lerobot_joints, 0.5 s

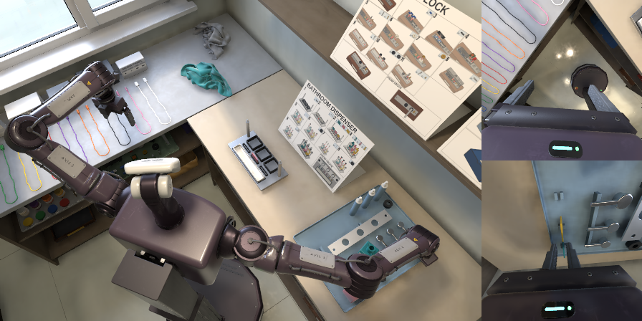R joints 93 89 -122 56 -46 12 -75, 368 -772 858, 27 -21 -94, 63 78 0, 18. L joints -2 137 1 104 -74 44 112, 399 441 1153, 0 0 -100, 0 -100 0, 110. Torso joints 739. Base. Camera -190 -356 2190, 46 23 -86, 35 -93 -6
{"right_j1.pos": 93.2, "right_j2.pos": 88.5, "right_j3.pos": -121.7, "right_j4.pos": 55.7, "right_j5.pos": -45.7, "right_j6.pos": 11.7, "right_j7.pos": -75.5, "right_grip.pos": 16, "left_j1.pos": -1.5, "left_j2.pos": 136.6, "left_j3.pos": 0.7, "left_j4.pos": 104.1, "left_j5.pos": -74.1, "left_j6.pos": 44.5, "left_j7.pos": 111.6, "left_grip.pos": 100, "t1.pos": 739.2, "forward.pos": 0.0, "left.pos": 0.0, "turn_left.pos": 0.0}

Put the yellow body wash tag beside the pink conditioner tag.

{"right_j1.pos": 91.7, "right_j2.pos": 87.9, "right_j3.pos": -122.5, "right_j4.pos": 55.6, "right_j5.pos": -43.7, "right_j6.pos": 12.3, "right_j7.pos": -74.0, "right_grip.pos": 16, "left_j1.pos": -1.5, "left_j2.pos": 136.6, "left_j3.pos": 0.7, "left_j4.pos": 104.1, "left_j5.pos": -74.1, "left_j6.pos": 44.5, "left_j7.pos": 111.6, "left_grip.pos": 100, "t1.pos": 739.2, "forward.pos": 0.0, "left.pos": 0.0, "turn_left.pos": 0.0}
